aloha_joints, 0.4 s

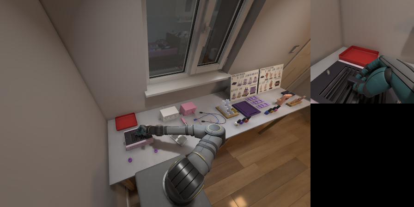R joints 73 91 63 127 35 -23 -81, 452 119 90, 0 64 -77, 100 1 0, 8, tips 12 28 104, 19 49 106, 5 49 105. Torso joints 582. Base. Camera 17 131 818, 68 -24 -70, -33 -94 0
[1.267, 1.591, 1.102, 2.218, 0.613, -0.398, -1.405, 0.10, 0.012, 0.028, 0.104, 0.019, 0.049, 0.106, 0.005, 0.049, 0.105, 0.582, 0.000, 0.000, 0.000]

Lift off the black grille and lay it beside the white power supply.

[1.301, 1.533, 1.172, 2.275, 0.695, -0.443, -1.390, 0.00, 0.015, 0.050, 0.095, 0.017, 0.034, 0.100, 0.004, 0.037, 0.100, 0.585, 0.000, 0.000, 0.000]
